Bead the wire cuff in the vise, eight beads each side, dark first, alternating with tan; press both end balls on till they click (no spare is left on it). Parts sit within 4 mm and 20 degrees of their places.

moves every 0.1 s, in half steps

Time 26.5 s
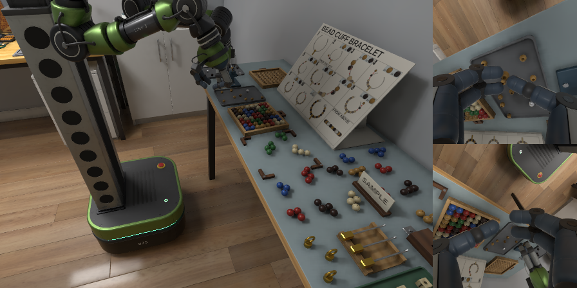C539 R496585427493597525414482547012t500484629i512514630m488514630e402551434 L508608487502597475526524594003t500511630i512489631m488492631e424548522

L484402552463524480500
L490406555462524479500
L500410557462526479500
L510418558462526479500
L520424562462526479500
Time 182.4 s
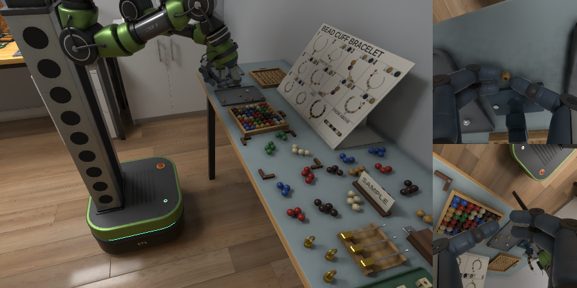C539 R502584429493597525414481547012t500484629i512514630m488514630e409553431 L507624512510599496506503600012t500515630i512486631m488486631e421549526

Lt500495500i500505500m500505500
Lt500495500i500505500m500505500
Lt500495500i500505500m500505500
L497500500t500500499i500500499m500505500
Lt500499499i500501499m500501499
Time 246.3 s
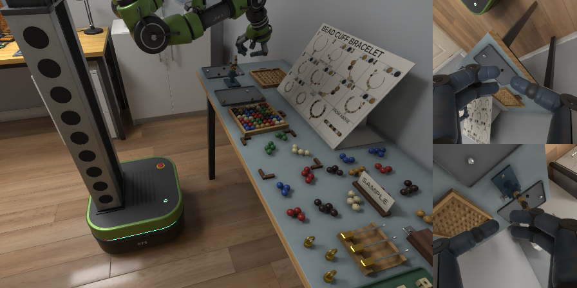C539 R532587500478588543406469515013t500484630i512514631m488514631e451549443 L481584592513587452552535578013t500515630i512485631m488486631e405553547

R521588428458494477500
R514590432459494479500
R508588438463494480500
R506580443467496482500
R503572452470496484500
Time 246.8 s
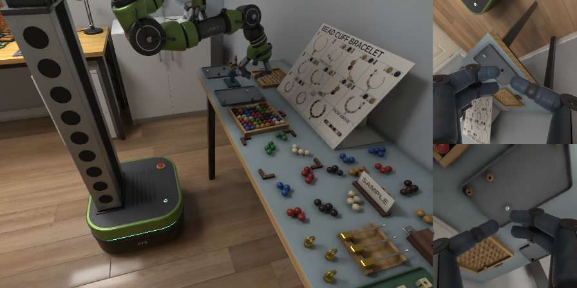C539 R536605486490598516402487517013t500484630i512514631m488514631e447550442 L481584592513587452552535578013t500515630i512485631m488486631e405553547

R501566459475496486500
R501554467479496487500
R501544473484498490500
R499532482490498493500
R499522487493500496500
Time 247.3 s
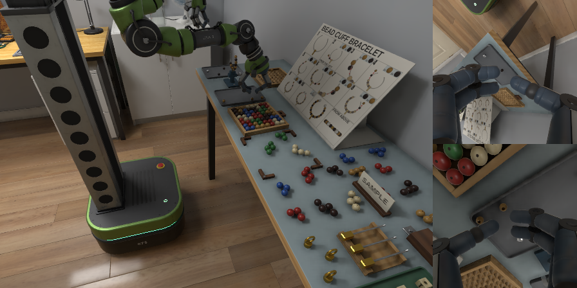C539 R537617479497600502401497516013t500484630i512514631m488514631e445551441 L481584592513587452552535578013t500515630i512485631m488486631e405553547

hold
hold
hold
hold
R497504497
R497508497
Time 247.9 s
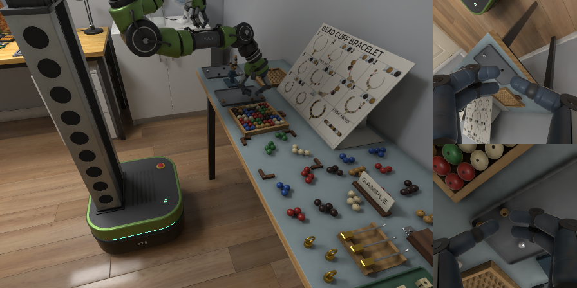C539 R537618478498600500401498517013t500484630i512514631m488514631e445551441 L481584592513587452552535578013t500515630i512485631m488486631e405553547

R497516497
R497520497
R499520499
R497518500
R497512500
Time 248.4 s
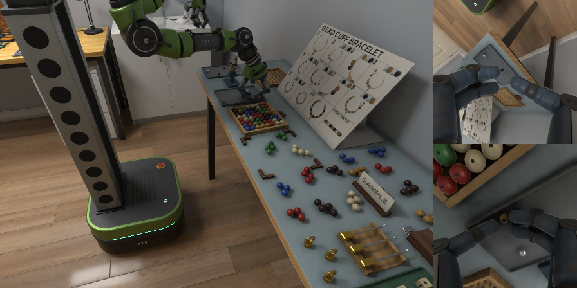C539 R537622478498600500401498517013t500484630i512514631m488514631e445551441 L481584592513587452552535578013t500515630i512485631m488486631e405553547

R497508500
hold
hold
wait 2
Rt500505500i500495500m500495500
R499500499
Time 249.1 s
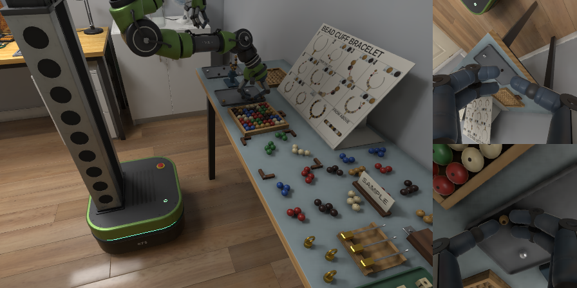C539 R537623478498600500401498517011t500485629i512513631m488514631e445551441 L481584592513587452552535578013t500515630i512485631m488486631e405553547

Rt500505500i500495500m500495500
Rt500500501i500499500m500495500
Rt500499500m500495500
Rt500501499i500498499m500500499
hold
hold
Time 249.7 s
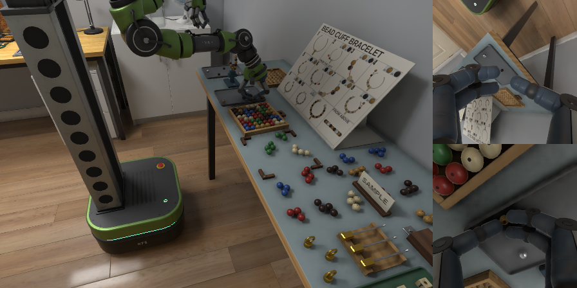C539 R537623478498600500401498517003t500489629i512510631m488508630e445551441 L481584592513587452552535578013t500515630i512485631m488486631e405553547

Rm500501500
R499496499t500501500
R499494499
R499490499
R499486499
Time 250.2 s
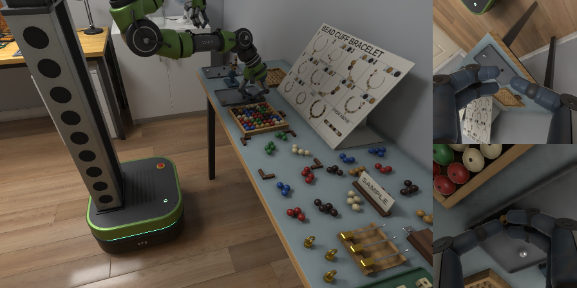C539 R537622478498600500401498517003t500489629i512510631m488509630e445551441 L481584592513587452552535578013t500515630i512485631m488486631e405553547

R499484499
R499484499
hold
hold
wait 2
R499498499503500500500
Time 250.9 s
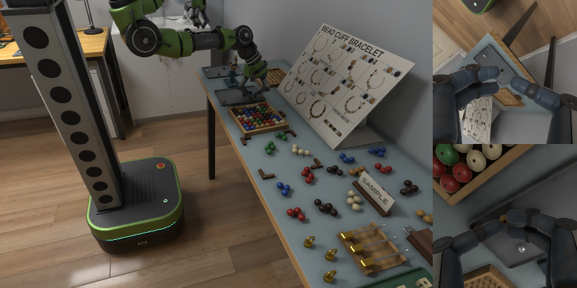C539 R537620478498600500401498517003t500489629i512510631m488509630e445551441 L481584592513587452552535578013t500515630i512485631m488486631e405553547

R499498499506500503500
R497496497510502504500
R496494496517502506500
R496490496525504508500
R496488496531506511500
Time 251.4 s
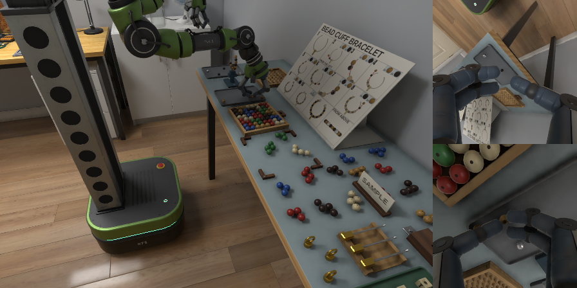C539 R536620478495600509402494517003t500489629i512510631m488509630e444551440 L481584592513587452552535578013t500515630i512485631m488486631e405553547

R494486494538506516500
R494486494542506517500
R494486494545506520500
R494486494545506520500
R494486494547506521500
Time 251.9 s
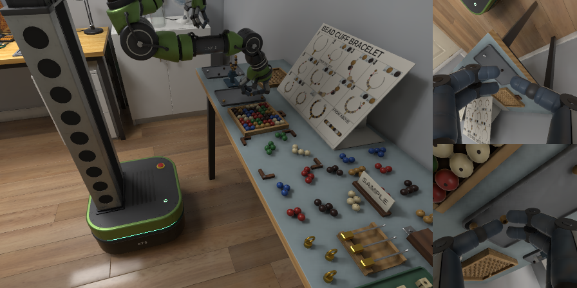C539 R535617478484592536404476517003t500489629i512510631m488509630e445551436 L481584592513587452552535578013t500515630i512485631m488486631e405553547

R494486494545506520500
R494486494545506523500
R492484497544506521500
R490474501542506520500
R487460510538506518500
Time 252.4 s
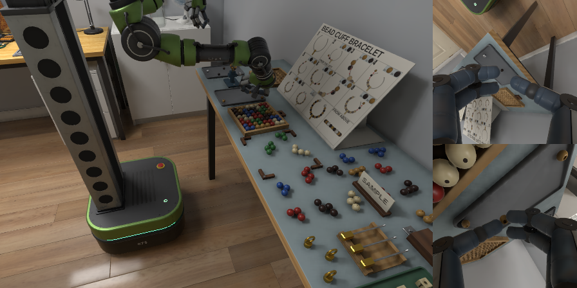C539 R534614478474573563410458511003t500489629i512510631m488509630e448551433 L481584592513587452552535578013t500515630i512485631m488486631e405553547

R484438527531504517500
R483418542521502513500
R479406555514502508500
R477404562
R476406566503500503500
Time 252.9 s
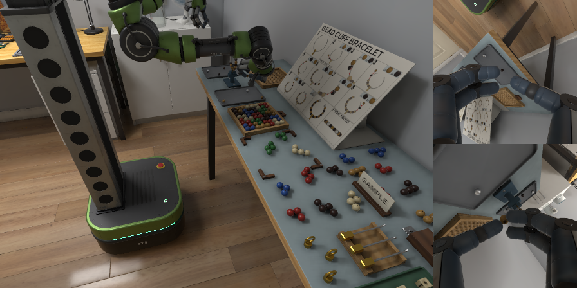C539 R530598487470560574414449506003t500489629i512510631m488509630e446551433 L481584592513587452552535578013t500515630i512485631m488486631e405553547

R475408571
R470414578
R467424583
R465442586
R465462586
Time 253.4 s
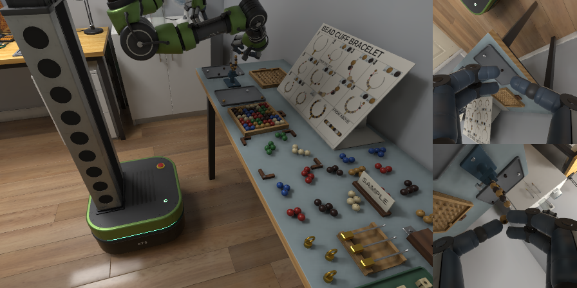C539 R525582503470560574414449506003t500489629i512510631m488509630e445551437 L481584592513587452552535578013t500515630i512485631m488486631e405553547

R466486579
R467506569501500499500
R475516554
R479522541
R486518528
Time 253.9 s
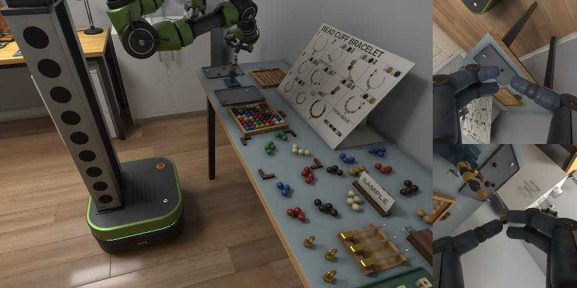C539 R519582517470560574414449506003t500489629i512510631m488509630e443551439 L481584592513587452552535578013t500515630i512485631m488486631e405553547

R490514516
R494506508
hold
R497500500
hold
hold
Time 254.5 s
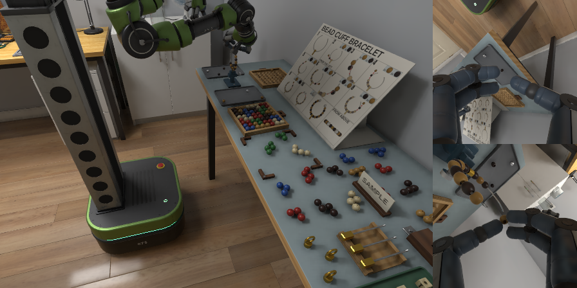C539 R518584519470560574414449506003t500489629i512510631m488509630e443551440 L481584592513587452552535578013t500515630i512485631m488486631e405553547

R499500499
R499502501
R496504504
R496506507
R494506508
R494508508
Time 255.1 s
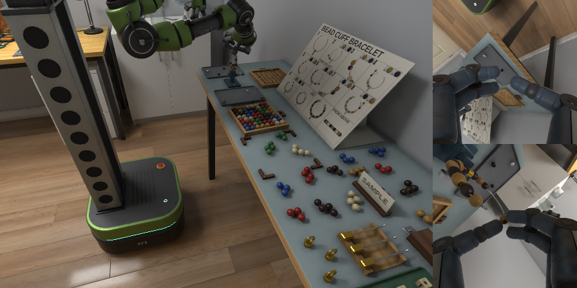C539 R518585520470560574414449506003t500489629i512510631m488509630e443551440 L481584592513587452552535578013t500515630i512485631m488486631e405553547

R494506508
R496506507
R496506507
R496506507
R496506507
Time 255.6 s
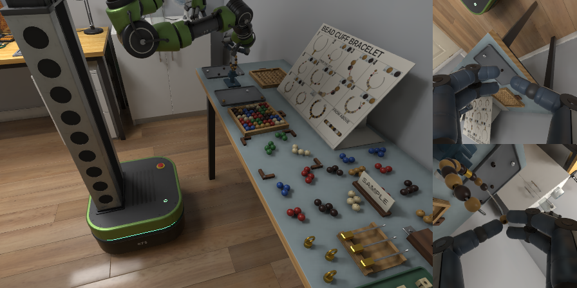C539 R517587522470560574414449506003t500489629i512510631m488509630e443551440 L481584592513587452552535578013t500515630i512485631m488486631e405553547

R496506507
R496506507
R496508507
R496508507
R496506507
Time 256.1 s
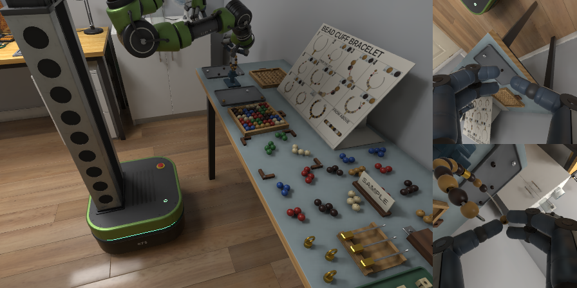C539 R516588524470560574414449506003t500489629i512510631m488509630e443551441 L481584592513587452552535578013t500515630i512485631m488486631e405553547

hold
R499502501
hold
R499500499
hold
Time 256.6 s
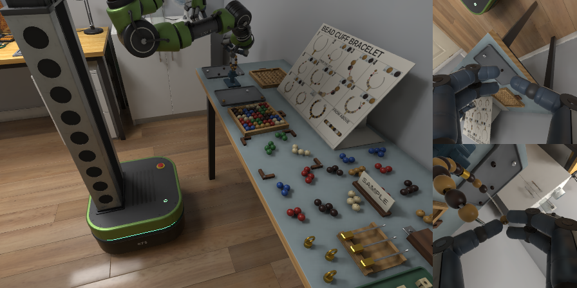C539 R516589525470560574414449506003t500489629i512510631m488509630e443551441 L481584592513587452552535578013t500515630i512485631m488486631e405553547

hold
Ri500499500
Rt500501500i500500501
Rt500498500i500502500m500502500
Rt500497500i500503499m500503500
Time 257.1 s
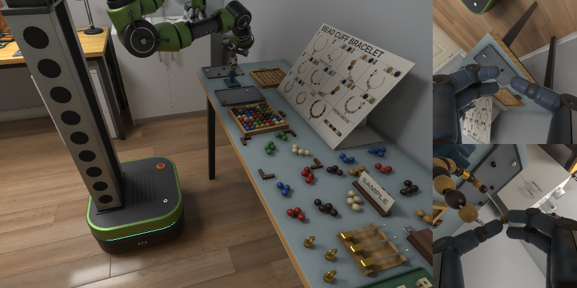C539 R516589525470560574414449506004t500489629i512511632m488509630e443551441 L481584592513587452552535578013t500515630i512485631m488486631e405553547

Rt500496500i500504499m500505500
hold
hold
hold
R499496496
R500492492
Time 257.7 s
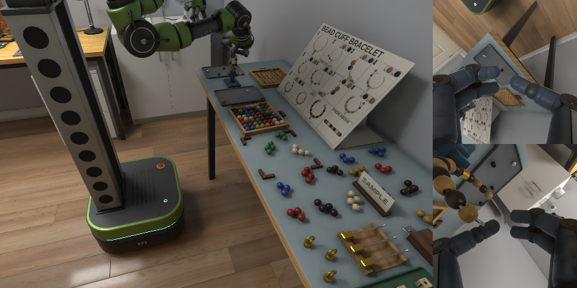C539 R516589525470560574414449506012t500485630i512515631m488514630e443551441 L481584592513587452552535578013t500515630i512485631m488486631e405553547

R503484483
R506472475499498499500
R507460476493496496500i500499500
R506448489483494492500m500501501
R503444508473492487500
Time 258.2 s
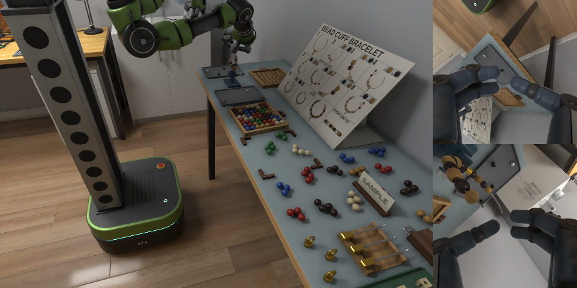C539 R517584521470563572413451506012t500485630i512514631m488514630e443551441 L481584592513587452552535578013t500515630i512485631m488486631e405553547

R497446525465490484500
R490462538460490483500
R483486548459490482500
R473518558460490480500
R465546569459490479500
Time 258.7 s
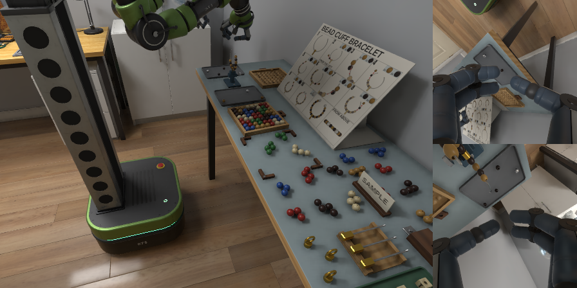C539 R516578528475582551407464512012t500485630i512514631m488514631e448548450 L481584592513587452552535578013t500515630i512485631m488486631e405553547

R462562572459488479500
R460570571459488479500
R465576558460488477500
R465586541460488477500
R466592520463490477500
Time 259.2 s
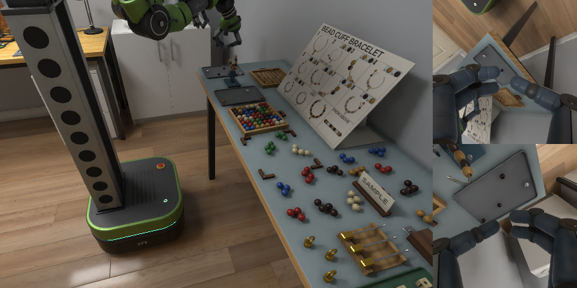C539 R509593541485596523402482511012t500485630i512514631m488514631e448545461 L481584592513587452552535578013t500515630i512485631m488486631e405553547

R469594503467492479500
R473592490473494482500
R477582483479494487500
R483570483484496490500
R486556486489496492500
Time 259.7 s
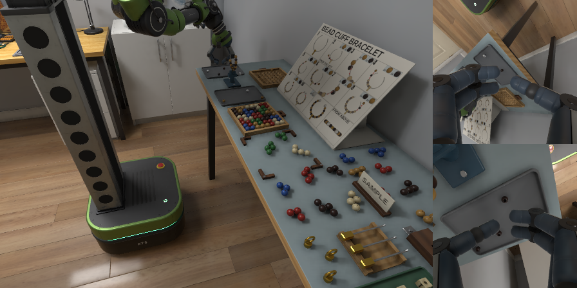C539 R504611540495600504400495509012t500485630i512514631m488514631e445544465 L481584592513587452552535578013t500515630i512485631m488486631e405553547

R492544489
R494530492496498496500
R496518496
hold
hold
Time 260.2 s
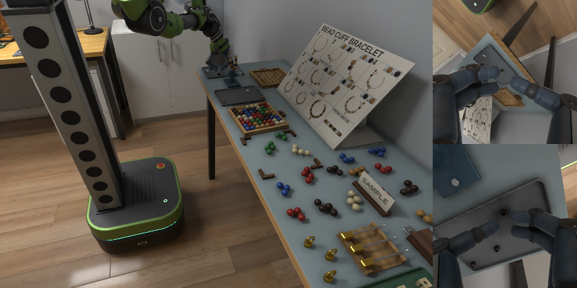C539 R503618538498600500400498507012t500485630i512514631m488514631e444544466 L481584592513587452552535578013t500515630i512485631m488486631e405553547

hold
hold
R500502497
R499508496
R499516496
R499520496
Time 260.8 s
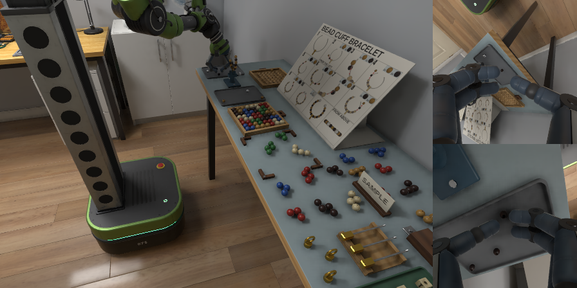C539 R503620538498600500400498508012t500485630i512514631m488514631e444544466 L481584592513587452552535578013t500515630i512485631m488486631e405553547

R500520497
R500518497
R499512499
R499508499
hold
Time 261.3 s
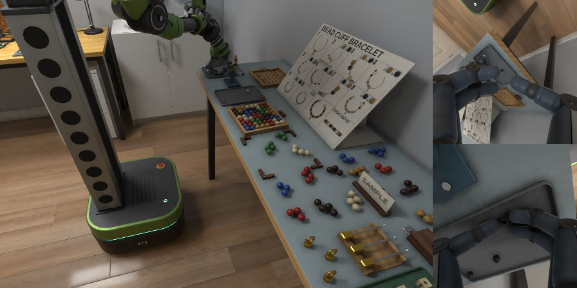C539 R503623538498600500400498507012t500485629i512514631m488514631e445543467 L481584592513587452552535578013t500515630i512485631m488486631e405553547

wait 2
Rt500504500i500495500m500495500
Rt500505500
Rt500505500i500494499m500494499
Rt500500501i500499499m500494499
Rt500499500m500495500
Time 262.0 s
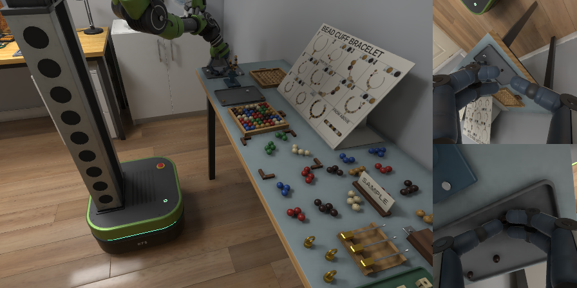C539 R503623538498600500400498507003t500489630i512510631m488508630e445543467 L481584592513587452552535578013t500515630i512485631m488486631e405553547

Rt500501499i500499499m500501500
Rm500502500
hold
hold
R499496499
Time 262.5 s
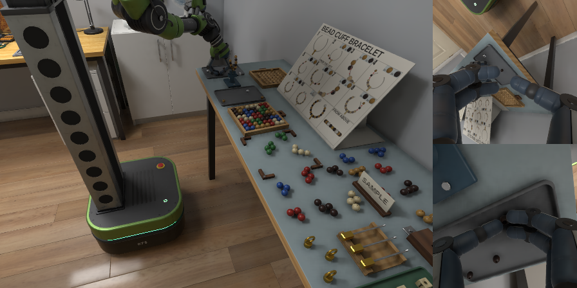C539 R503623538498600500400498507004t500489629i512511631m488509630e445543467 L481584592513587452552535578013t500515630i512485631m488486631e405553547

R499494499
R499488499
R497484497
R500482497
R499482496
